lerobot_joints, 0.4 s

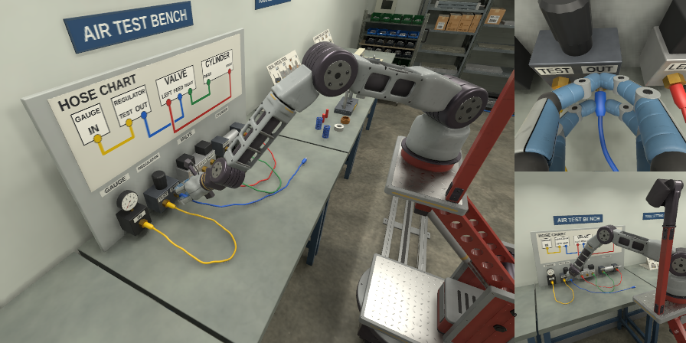R joints -41 68 74 79 -32 41, 896 433 928, 79 -1 -61, -1 -100 0, 0, tips 19 -5 145, 18 4 145, -18 12 145, -18 -13 145. Torso joints 555. Camera 334 946 1556, 37 -71 -60, -88 -47 0
{"j1.pos": -40.5, "j2.pos": 68.4, "j3.pos": 74.1, "j4.pos": 79.1, "j5.pos": -32.0, "j6.pos": 40.7, "grip.pos": 0, "thumb_x.pos": 18.5, "thumb_y.pos": -4.8, "thumb_z.pos": 144.8, "index_x.pos": 18.4, "index_y.pos": 4.4, "index_z.pos": 145.5, "middle_x.pos": -18.4, "middle_y.pos": 12.1, "middle_z.pos": 144.5, "ring_x.pos": -18.4, "ring_y.pos": -12.6, "ring_z.pos": 144.5, "t1.pos": 555.0}

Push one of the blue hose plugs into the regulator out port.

{"j1.pos": -40.2, "j2.pos": 69.2, "j3.pos": 72.6, "j4.pos": 78.3, "j5.pos": -32.4, "j6.pos": 40.9, "grip.pos": 0, "thumb_x.pos": 18.5, "thumb_y.pos": 18.8, "thumb_z.pos": 129.0, "index_x.pos": 18.4, "index_y.pos": -30.9, "index_z.pos": 119.2, "middle_x.pos": -18.4, "middle_y.pos": -22.6, "middle_z.pos": 122.8, "ring_x.pos": -18.4, "ring_y.pos": 21.7, "ring_z.pos": 123.6, "t1.pos": 554.8}
